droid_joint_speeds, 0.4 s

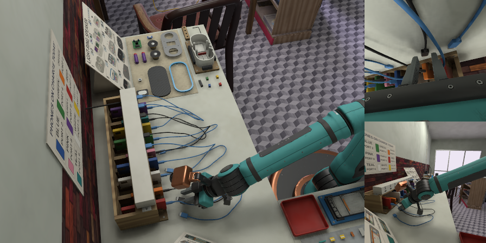R joints 5 -3 120 -39 25 52, 726 -120 876, 64 -32 -70, 45 89 0, 26. Camera 889 310 1964, -21 -55 -81, -92 39 -3

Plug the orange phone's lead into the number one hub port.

[-0.01, 0.03, 0.01, -0.10, -0.01, 0.11, 0.76]
